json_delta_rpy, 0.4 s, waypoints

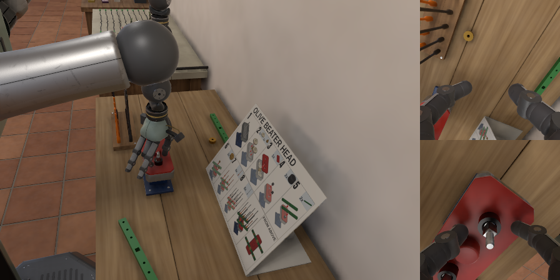R 468 14 141, -1 0 -100, -77 -64 0, 46, tips 0 -33 145, 23 101 131, 0 30 147, -23 100 132. L 541 365 283, 0 0 -100, 94 35 0, 39, tips 0 29 145, 23 -102 129, 0 -27 147, -23 -103 129. Base. Camera 359 -710 746, 28 76 -59, 95 -30 8

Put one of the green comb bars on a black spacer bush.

{"right": {"position": {"x": -0.3, "y": -0.6, "z": 33.6}, "grip": 0.30, "thumb": {"thumb_x": 0.0, "thumb_y": 4.2, "thumb_z": 0.1}, "index": {"index_x": 0.0, "index_y": 1.2, "index_z": -1.2}, "middle": {"middle_x": 0.0, "middle_y": -3.3, "middle_z": -0.4}, "ring": {"ring_x": 0.0, "ring_y": 2.5, "ring_z": -2.5}}, "left": {"position": {"x": -0.5, "y": 0.1, "z": 0.2}, "rotation": {"roll": 0.1, "pitch": -0.1, "yaw": 0.0}, "thumb": {"thumb_x": 0.0, "thumb_y": 0.6, "thumb_z": 0.0}, "index": {"index_x": 0.0, "index_y": -0.1, "index_z": -0.1}, "middle": {"middle_x": 0.0, "middle_y": 0.1, "middle_z": 0.1}, "ring": {"ring_x": 0.0, "ring_y": 0.5, "ring_z": 0.5}}, "base": {"forward": 0.1, "left": 0.1, "turn_left": 0.0}}
